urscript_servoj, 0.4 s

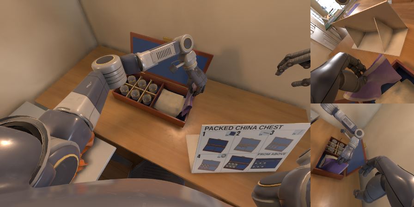R joints 62 66 -20 86 93 -115 -37, 428 -361 1198, 15 21 -97, 55 79 26, 42, tips 15 18 125, 24 75 125, 6 75 125, -10 40 66, -21 39 60. L joints -4 78 -78 44 109 -78 -76, 498 -121 977, -1 -1 -100, 48 88 -1, 0, tips 17 -43 122, 24 -59 126, 4 -56 125, -10 -43 56, -22 -42 51. Torso joints 631. Base. Head 9 59. Camera 102 8 1477, 51 8 -86, 16 -99 0
servoj([1.0859, 1.1521, -0.3518, 1.5090, 1.6267, -2.0110, -0.6532]) # right
rq_move(145) # right
set_thumb([0.015, 0.018, 0.125]) # right
set_index([0.024, 0.075, 0.125]) # right
set_middle([0.006, 0.075, 0.125]) # right
set_ring([-0.010, 0.040, 0.066]) # right
set_little([-0.021, 0.039, 0.060]) # right
servoj([-0.0751, 1.3555, -1.3664, 0.7644, 1.9111, -1.3610, -1.3242]) # left
rq_move(255) # left
set_thumb([0.017, -0.043, 0.122]) # left
set_index([0.024, -0.059, 0.126]) # left
set_middle([0.004, -0.056, 0.125]) # left
set_ring([-0.010, -0.043, 0.056]) # left
set_little([-0.022, -0.042, 0.051]) # left
set_torso([0.631])
set_base([0.000, 0.000, 0.0000])
set_head([0.1572, 1.0243])

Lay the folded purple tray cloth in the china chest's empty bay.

rq_move(144) # right
set_thumb([0.015, 0.019, 0.125]) # right
servoj([-0.0509, 1.3022, -1.3572, 0.7534, 1.8988, -1.3453, -1.3834]) # left
set_thumb([0.019, -0.066, 0.111]) # left
set_index([0.021, -0.042, 0.119]) # left
set_middle([0.005, -0.043, 0.118]) # left
set_ring([-0.011, -0.044, 0.055]) # left
set_little([-0.021, -0.041, 0.051]) # left
